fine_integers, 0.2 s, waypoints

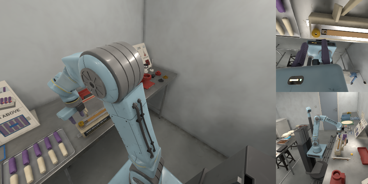R 447 77 129, 0 0 -100, 32 -95 0, 40. Base. Camera -2 121 550, 53 -58 -62, -74 -68 0
44720,7719,12911,-30979,-5086,5,3958,0,0,0

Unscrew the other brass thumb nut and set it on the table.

44775,7746,12727,-30965,-5111,2,3958,2,-2,0
